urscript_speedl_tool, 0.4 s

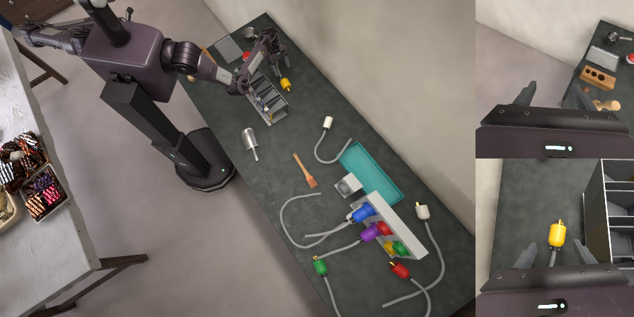R 82 1275 925, 31 85 -42, -80 0 -60, 74. L -658 1114 1139, 38 75 55, 82 0 -57, 74. Base. Camera 1393, -13 94 30, 99 13 0

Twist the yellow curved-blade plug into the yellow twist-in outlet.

speedl(in_tool([-0.005, -0.018, 0.068, -0.27, -0.05, 0.45]), a=5) # right
rq_move(84) # right
speedl(in_tool([0.000, 0.001, 0.000, 0.00, 0.00, 0.00]), a=5) # left
rq_move(84) # left
set_base([0.000, 0.000, 0.000])
